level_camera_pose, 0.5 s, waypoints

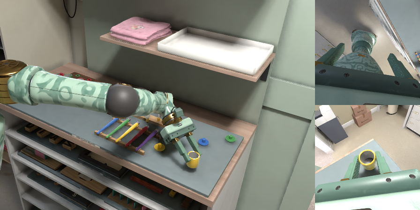R 147 672 792, 50 54 -67, -80 0 -60, 39. L -658 396 1010, 0 100 0, 99 0 13, 110. Base. Camera 1609, 2 52 85, 100 -5 0
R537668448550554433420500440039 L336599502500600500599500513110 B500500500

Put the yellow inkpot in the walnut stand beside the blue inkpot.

R507659486579554472466500406029 L336599503
